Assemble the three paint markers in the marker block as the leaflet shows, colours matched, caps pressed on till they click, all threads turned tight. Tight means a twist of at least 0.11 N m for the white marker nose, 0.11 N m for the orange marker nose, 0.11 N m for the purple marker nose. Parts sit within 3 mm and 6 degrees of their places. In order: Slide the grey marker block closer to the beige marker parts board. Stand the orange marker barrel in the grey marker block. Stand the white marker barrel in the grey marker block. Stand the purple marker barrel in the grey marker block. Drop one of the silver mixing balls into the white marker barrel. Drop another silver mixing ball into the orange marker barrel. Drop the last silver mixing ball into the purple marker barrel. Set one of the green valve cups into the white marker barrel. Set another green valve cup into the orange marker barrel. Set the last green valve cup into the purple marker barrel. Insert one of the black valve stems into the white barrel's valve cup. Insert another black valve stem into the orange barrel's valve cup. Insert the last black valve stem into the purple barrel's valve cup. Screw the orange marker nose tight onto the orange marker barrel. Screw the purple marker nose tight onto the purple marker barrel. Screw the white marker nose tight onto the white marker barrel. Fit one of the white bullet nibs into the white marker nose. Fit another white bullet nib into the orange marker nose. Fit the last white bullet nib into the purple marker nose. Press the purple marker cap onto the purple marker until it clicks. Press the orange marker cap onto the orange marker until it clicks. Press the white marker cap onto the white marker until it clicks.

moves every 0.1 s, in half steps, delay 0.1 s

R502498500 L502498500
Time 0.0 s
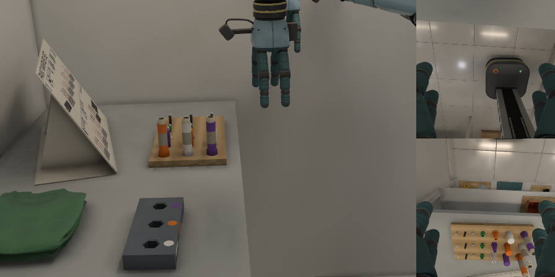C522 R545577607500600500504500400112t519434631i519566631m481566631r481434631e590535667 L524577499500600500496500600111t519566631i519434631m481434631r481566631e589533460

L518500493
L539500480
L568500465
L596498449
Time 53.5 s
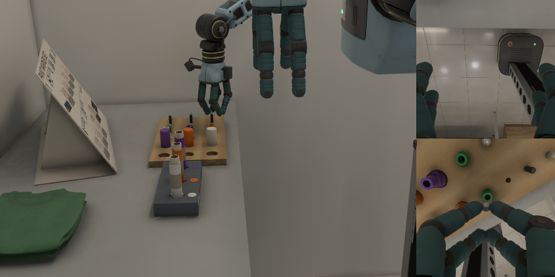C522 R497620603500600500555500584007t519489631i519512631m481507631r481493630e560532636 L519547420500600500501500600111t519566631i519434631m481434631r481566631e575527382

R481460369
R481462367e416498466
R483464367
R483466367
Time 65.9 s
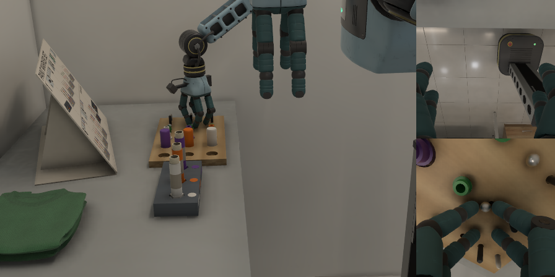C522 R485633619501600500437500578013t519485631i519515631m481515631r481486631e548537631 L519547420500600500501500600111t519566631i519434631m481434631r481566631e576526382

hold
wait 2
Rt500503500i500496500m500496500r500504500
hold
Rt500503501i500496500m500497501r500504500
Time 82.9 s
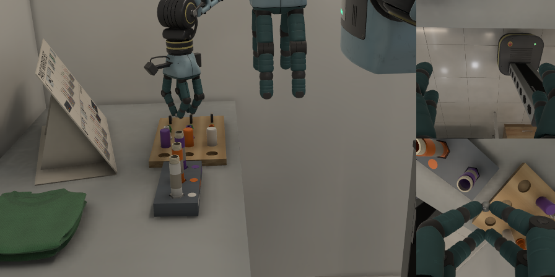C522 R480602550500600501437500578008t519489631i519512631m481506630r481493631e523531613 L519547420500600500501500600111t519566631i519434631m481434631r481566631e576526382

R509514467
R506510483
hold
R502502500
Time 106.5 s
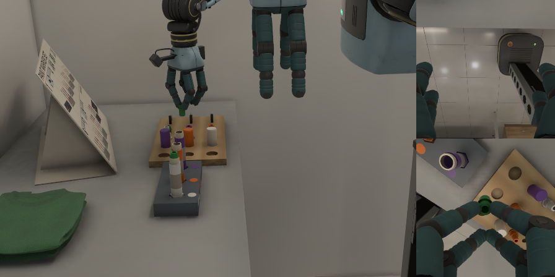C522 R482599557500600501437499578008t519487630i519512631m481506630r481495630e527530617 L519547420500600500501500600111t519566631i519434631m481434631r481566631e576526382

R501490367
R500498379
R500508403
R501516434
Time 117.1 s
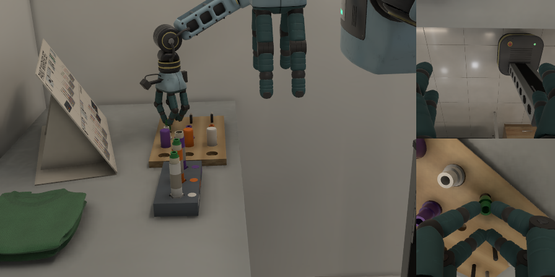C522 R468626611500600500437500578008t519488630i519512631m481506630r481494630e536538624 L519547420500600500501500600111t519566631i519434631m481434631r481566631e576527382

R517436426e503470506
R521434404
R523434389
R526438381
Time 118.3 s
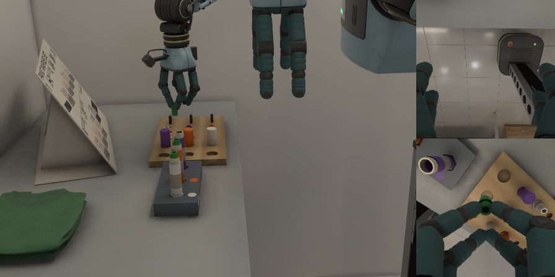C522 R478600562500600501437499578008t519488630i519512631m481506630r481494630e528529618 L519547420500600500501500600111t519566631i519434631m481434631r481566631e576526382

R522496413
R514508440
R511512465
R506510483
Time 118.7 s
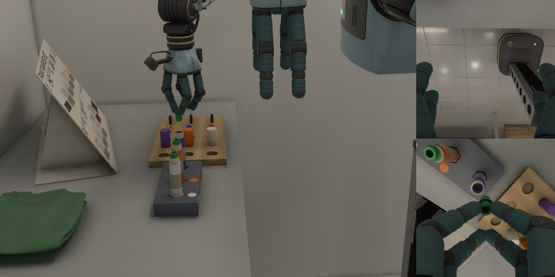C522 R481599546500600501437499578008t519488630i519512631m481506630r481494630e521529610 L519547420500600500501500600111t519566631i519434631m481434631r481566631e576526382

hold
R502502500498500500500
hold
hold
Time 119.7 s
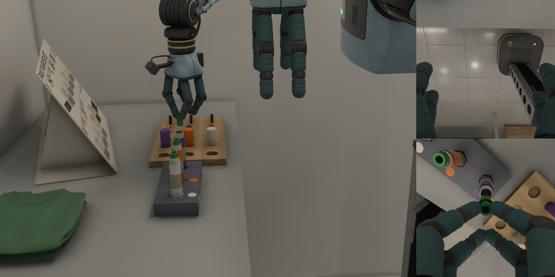C522 R481600544500600500437500578008t519488630i519512631m481506630r481494630e520530609 L519547420500600500501500600111t519566631i519434631m481434631r481566631e576526382

hold
R500506500502500502500
R498514498
R498518498502500504500
R498518500
R500518500
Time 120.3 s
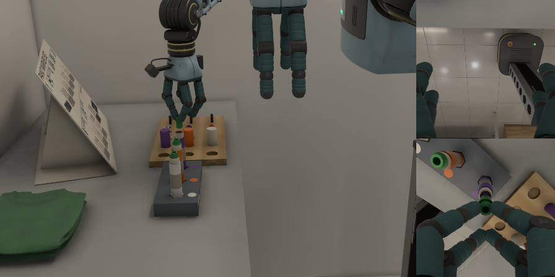C522 R481602544499600501437499578008t519488630i519512631m481506630r481494630e519531608 L519547420500600500501500600111t519566631i519434631m481434631r481566631e576526382

R502520500
R502524500
R502524502
R502520502
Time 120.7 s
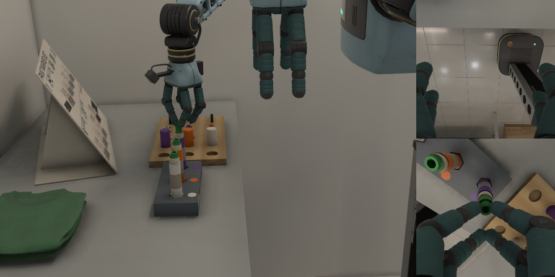C522 R481605544499600501437498578008t519488630i519512631m481506630r481494630e519532607 L519547420500600500501500600111t519566631i519434631m481434631r481566631e576526382

R502514502
Rt500507498i500486494
hold
hold
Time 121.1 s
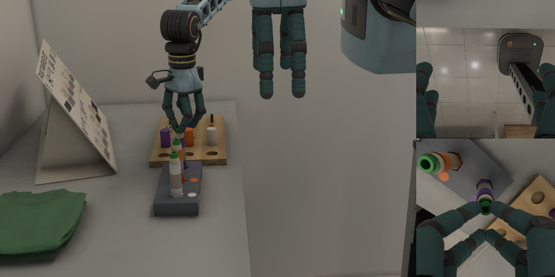C522 R481608544499600501437498578008t519488630i519512631m481506630r481494630e519533607 L519547420500600500501500600111t519566631i519434631m481434631r481566631e576526382

R502500502
hold
hold
Rt500504498i500493497m500494497r500506497
Rt500501500i500501500m500499500r500499500
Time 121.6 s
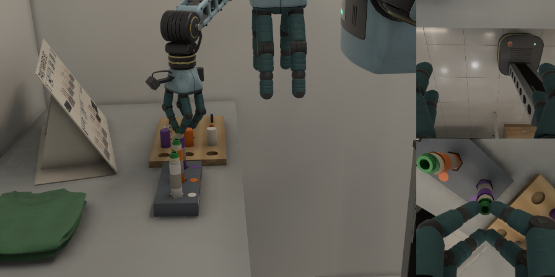C522 R481608544498600501437498578008t519488631i519512631m481506630r481494630e519533607 L519547420500600500501500600111t519566631i519434631m481434631r481566631e576526382

Rt500498500i500502500m500502500r500498500
Rt500496500i500504500m500504500r500496500
Rt500492500i500507500m500511500r500489500
Ri500507500m500511500
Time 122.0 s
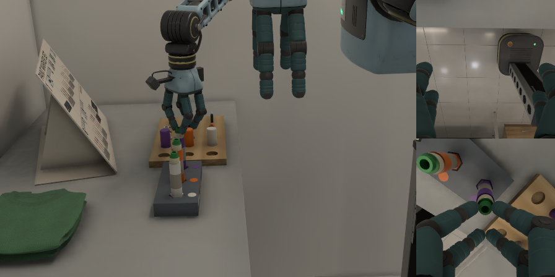C522 R481608544498600501437498578015t519484631i519515631m481509630r481491631e519533607 L519547420500600500501500600111t519566631i519434631m481434631r481566631e576526382

Rt500497500i500503500
Rm500505500r500496500
R502490502t500501500
R502476502
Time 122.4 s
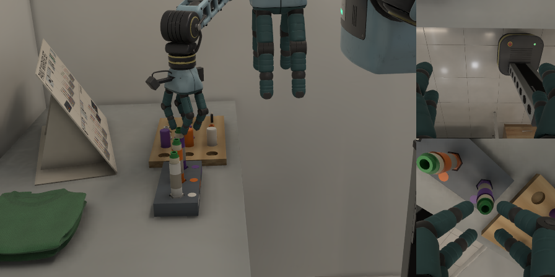C522 R481608544498600501437498578024t519480631i519520631m481519631r481482631e519533607 L519547420500600500501500600111t519566631i519434631m481434631r481566631e576526382

R503462510r500499500
R506460521
R511466545
R517480575
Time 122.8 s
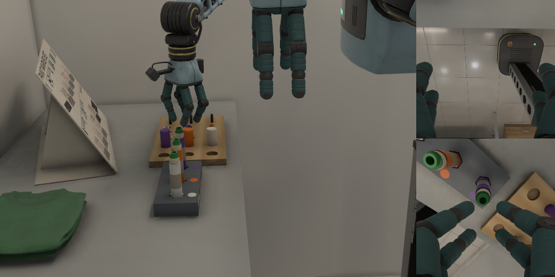C522 R481603545498600501437498578023t519480631i519520631m481519631r481481631e520531609 L519547420500600500501500600111t519566631i519434631m481434631r481566631e576526382

R522492600500502498500
R526504622
R529514632
R532520638500502498500
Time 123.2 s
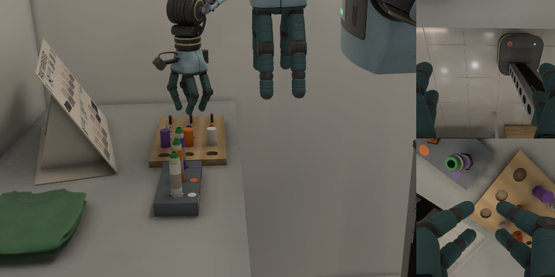C522 R484602561499600501438499578023t519480631i519520631m481519631r481481631e528530618 L519547420500600500501500600111t519566631i519434631m481434631r481566631e576526382

R532524638500504498500e593496563
R532528638
R530530636
R530534636502504500500
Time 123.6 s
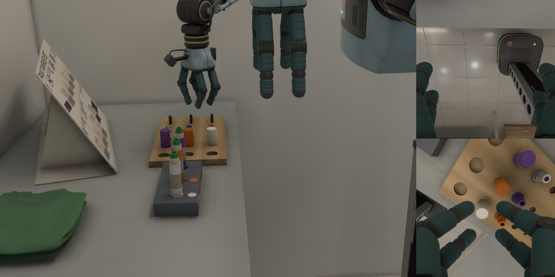C522 R489606582499600500439500579023t519480631i519520631m481519631r481481631e543530629 L519547420500600500501500600111t519566631i519434631m481434631r481566631e576526382

R530536636
R532540636
R529542634500502498500
R531546632500502498500
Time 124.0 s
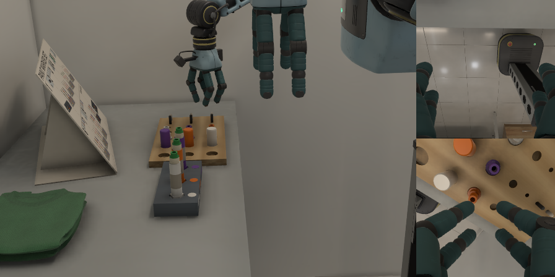C522 R493612604499600500440500580023t519480631i519520631m481519631r481481631e556530635 L519547420500600500501500600111t519566631i519434631m481434631r481566631e576526382

R528548622
R525550608500502500500
R520546584
R514540559502502502500
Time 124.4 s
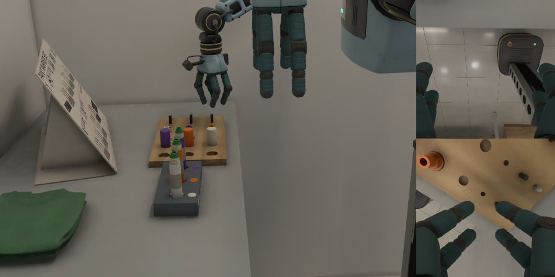C522 R497620622501600499441501581023t519480631i519520631m481519631r481481631e564531636 L519547420500600500501500600111t519566631i519434631m481434631r481566631e576526382

R509530533
R506518516
hold
hold
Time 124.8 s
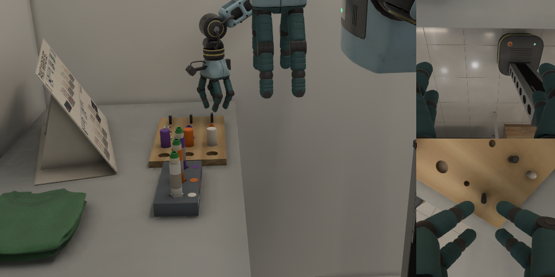C522 R498624628500600500441500581023t519480631i519520631m481519631r481481631e564531636 L519547420500600500501500600111t519566631i519434631m481434631r481566631e576526382

hold
R502498500
hold
hold
R502498498
R502498496
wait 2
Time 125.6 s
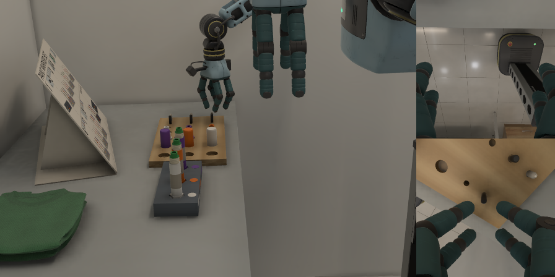C522 R498624628500600500441500581023t519480631i519520631m481519631r481481631e564531636 L519547420500600500501500600111t519566631i519434631m481434631r481566631e576526382

hold
hold
R502514500t500503499i500496499m500496499r500504499
R504528500t500513495i500482493m500482493r500518493
R504536500t500505498i500494498m500494498r500506498
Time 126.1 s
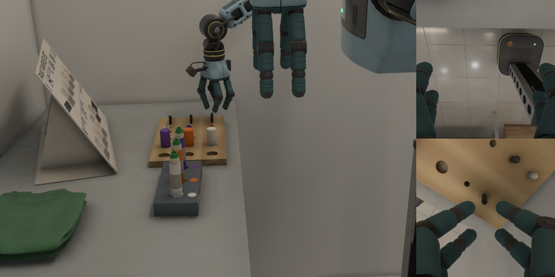C522 R498625628500600500441500581019t519482631i519518630m481518630r481482630e564532636 L519547420500600500501500600111t519566631i519434631m481434631r481566631e576526382

R502530500500500500500t500512495i500481492m500482492r500518492
R502520500t500499501i500499501m500500501r500500501
Rt500494503i500508504m500508504r500492504
Rt500491505i500513506
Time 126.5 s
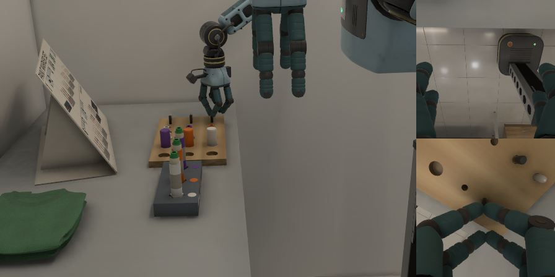C522 R498630628500600500441500581000t519490628i519506627m481507627r481493627e562533636 L519547420500600500501500600111t519566631i519434631m481434631r481566631e576526382

Rt500493503i500513504
R502500500t500498500i500505501
Rt500501500i500501500
Rt500502499i500498499
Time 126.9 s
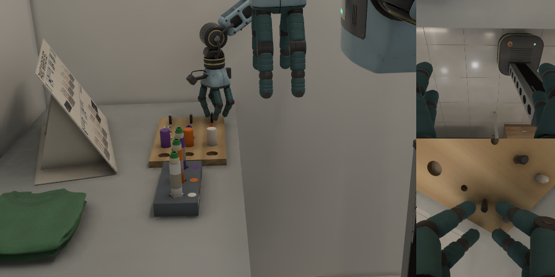C522 R498630628500600500441500581020t519482631i519518631m481515631r481485631e562533636 L519547421500600500501500600111t519566631i519434631m481434631r481566631e576526382

Rt500501500i500498500
Rt500506500i500495500m500496501r500504501
Rt500505500i500495500m500496500r500504500
Rt500505500i500495500m500495500r500505500
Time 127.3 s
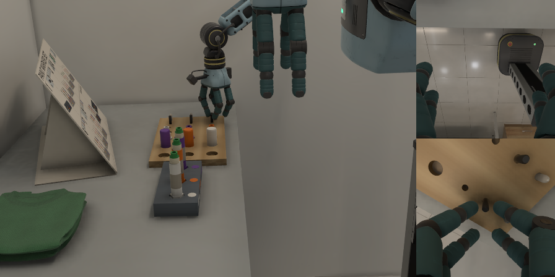C522 R498630628500600500441500581013t519486631i519515631m481514631r481486631e562533636 L519547420500600500501500600111t519566631i519434631m481434631r481566631e576526382

R502498500t500502499i500496499m500497499r500504499
Rt500505498i500492497m500492497r500508497
Rt500502499i500497499m500498499r500503499
Rt500505499i500493498m500494498r500506498
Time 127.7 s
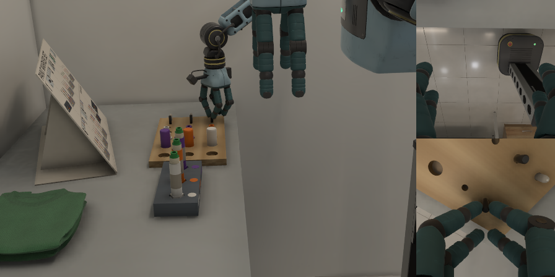C522 R498630628500600500441500581005t519490630i519510630m481508630r481492630e562533636 L519547420500600500501500600111t519566631i519434631m481434631r481566631e576526382

Rt500507497i500489495m500492496r500508496
R502490500t500508497i500488495m500491496r500509496
R502474500
R502454496
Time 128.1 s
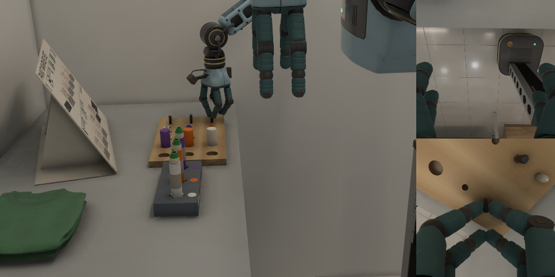C522 R498630628500600500441500581003t519491630i519510630m481506629r481494629e562533636 L519547420500600500501500600111t519566631i519434631m481434631r481566631e576526382

R501438488m500492497
R497430470
R492426442
R488428415
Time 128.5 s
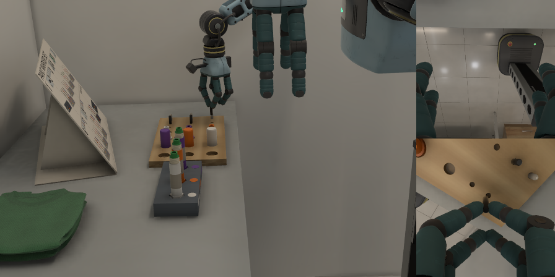C522 R498620625500600500441500581003t519491630i519510630m481506629r481494629e565531637 L519547420500600500501500600111t519566631i519434631m481434631r481566631e576526382

R485434391i500490496m500493497r500507497
R484440375t500506498m500494497r500506497
R483446369e445494489
R483452365i500491496m500495498r500506498e432492485
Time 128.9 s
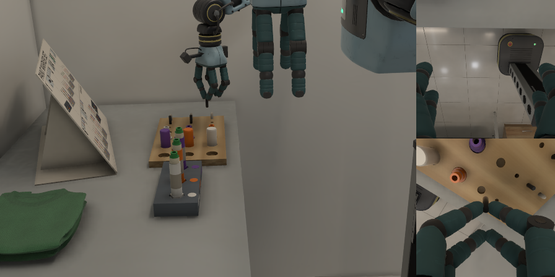C522 R496610609500600500441500581003t519491630i519510630m481506629r481494629e564530636 L519547420500600500501500600111t519566631i519434631m481434631r481566631e576526382

R482458363t500505498i500492497r500505498
R482462363m500496498r500504498
R482464361t500504499i500493498m500497499r500503499
R482466361t500503499i500494498m500498499
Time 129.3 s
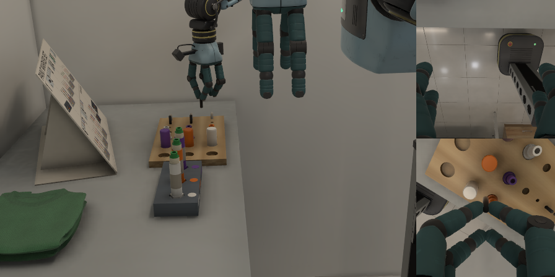C522 R492603587500600501441500581003t519491631i519510631m481506629r481494629e552529633 L519547420500600500501500600111t519566631i519434631m481434631r481566631e576526382

R482470361r500502499
R482472359t500503499i500496499m500499500r500501500e401492437
R482474359t500502499i500497499m500501500r500500499e402494427
R482476359t500501499r500499500e406492419
